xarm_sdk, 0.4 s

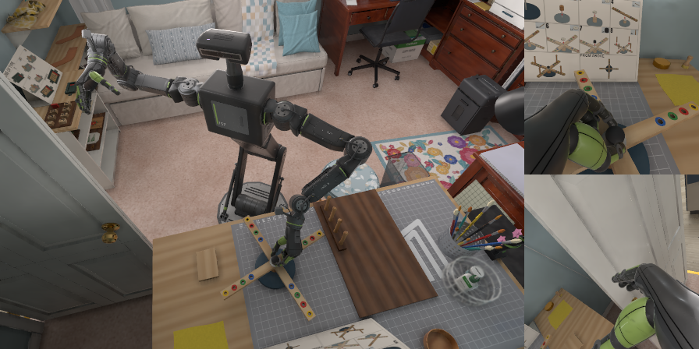R 369 -337 1387, 41 77 -49, 84 -52 -13, 96, tips 15 -12 123, 21 106 124, 4 106 125, -13 107 122, -28 104 102. L 515 371 974, 49 -45 -74, -69 -73 -1, 12, tips 16 -28 124, 18 -65 125, 6 -45 63, -11 -43 56, -22 -42 51. Base. Camera 854 493 1970, -54 -26 -80, -39 92 -3
right.set_servo_cartesian([368.8, -337.1, 1386.5, -165.5, -59.7, 45.6])
right.set_gripper_position(850)
right.move_thumb(14.9, -12.0, 123.1)
right.move_index(21.1, 105.6, 124.2)
right.move_middle(3.9, 106.3, 125.3)
right.move_ring(-12.5, 106.7, 121.6)
right.move_little(-28.1, 104.4, 102.2)
left.set_servo_cartesian([514.7, 371.0, 974.3, -179.3, -42.0, -43.8])
left.set_gripper_position(104)
left.move_thumb(15.9, -28.3, 124.0)
left.move_index(17.6, -65.2, 125.0)
left.move_middle(6.4, -44.8, 62.9)
left.move_ring(-10.5, -42.6, 56.3)
left.move_little(-21.8, -42.0, 51.2)
base.move(0.0, 0.0, 0.0)

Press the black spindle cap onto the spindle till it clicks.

right.set_servo_cartesian([371.3, -336.0, 1386.2, -165.5, -59.6, 45.6])
left.set_servo_cartesian([516.5, 371.7, 979.2, -179.4, -41.6, -43.6])
left.set_gripper_position(0)
left.move_thumb(18.5, -53.2, 114.9)
left.move_index(19.2, -42.0, 115.9)
left.move_middle(6.4, -44.8, 62.8)
left.move_ring(-10.6, -42.8, 56.1)
left.move_little(-22.0, -41.9, 51.6)
